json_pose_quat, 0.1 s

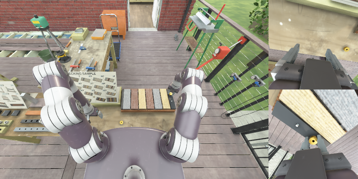R 522 -356 85, 0 0 -100, 60 80 0, 29. L 285 314 115, 1 0 -100, 1 -100 0, 94. Base. Head 0 55. Camera 16 -1 880, 57 0 -82, 0 -100 0
{"right": {"position": [0.522, -0.356, 0.085], "rotation": [0.002, 0.316, 0.949, 0.000], "gripper": 0.029}, "left": {"position": [0.285, 0.314, 0.115], "rotation": [0.000, -1.000, -0.003, -0.004], "gripper": 0.094}, "base": [0.000, 0.000, 0.000], "head": [0.000, 0.958]}

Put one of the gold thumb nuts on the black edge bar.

{"right": {"position": [0.522, -0.356, 0.079], "rotation": [0.002, 0.367, 0.930, -0.001], "gripper": 0.000}, "head": [-0.001, 0.958]}
